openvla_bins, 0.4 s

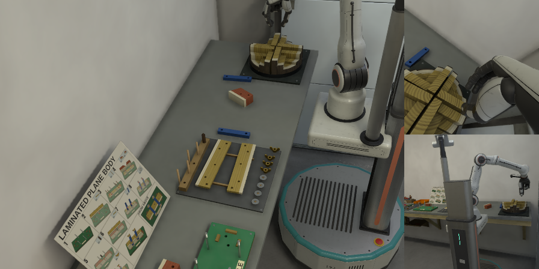R 370 -553 2187, 7 73 68, -95 -17 28, 36, tips 21 38 176, 34 95 178, 9 95 178, -14 57 94, -31 56 85. Base. Camera 2164, -9 -73 -68

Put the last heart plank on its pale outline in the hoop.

142 120 72 128 128 128 67 128 128 128 128 128 128 128 128 128 128 128 128 128 128 128 128 128 128
